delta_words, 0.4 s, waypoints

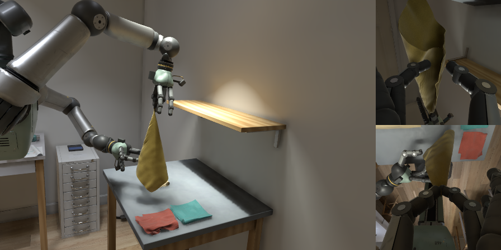R -110 173 1035, -16 98 -9, 50 0 -87, 0, tips 0 -5 143, 23 78 145, 0 7 147, -23 78 145. L -170 399 1071, 87 8 -49, 50 0 87, 23, tips 0 21 145, 23 -100 131, 0 -19 147, -23 -103 129. Base. Camera 560, 2 22 98, 100 -7 0

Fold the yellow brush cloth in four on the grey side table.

R right 0t500522486i500501500m500463473r500501500 L near 1 close 9t500497501i500498498m500506500r500500500 B500500500
